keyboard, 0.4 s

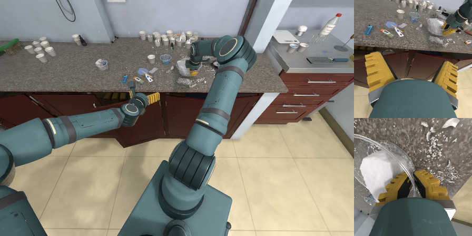R 103 565 762, -6 96 26, 21 26 -94, 1. L -154 474 469, 14 36 92, 99 -3 -14, 87. Camera 611, 0 82 57, 100 0 0

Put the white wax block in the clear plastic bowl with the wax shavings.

R> d1 f12 s3 i3 j1 x1 L> x1
